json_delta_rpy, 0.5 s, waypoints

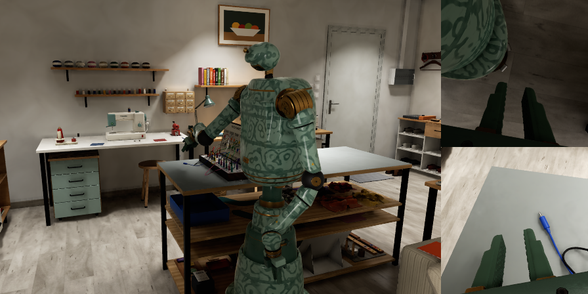R 234 -769 922, 33 -61 -72, -88 -47 1, 23. L 106 259 554, -19 0 -98, -1 100 0, 20. Base. Camera 820 1432 1404, -35 -92 -20, -94 35 1

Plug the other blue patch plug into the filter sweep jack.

{"right": {"position": {"x": -56.3, "y": -23.9, "z": -47.9}, "rotation": {"roll": -7.5, "pitch": -3.7, "yaw": 4.6}}, "left": {"position": {"x": -0.1, "y": 0.1, "z": -0.3}}}
